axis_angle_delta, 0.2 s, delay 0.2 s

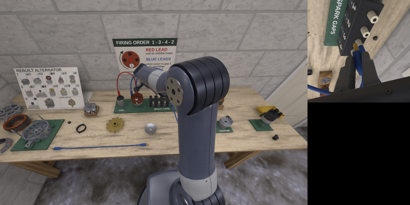R 578 106 192, 42 -35 -84, 79 59 15, 13. Base. Head -2 46. Camera 22 151 663, 69 -3 -72, -4 -100 0

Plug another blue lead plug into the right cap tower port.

position: 2.4 6.3 -2.5; rotation: -0.24 0.12 0.96 22.8; gripper: 0.0
base: 0.0 0.0 0.0
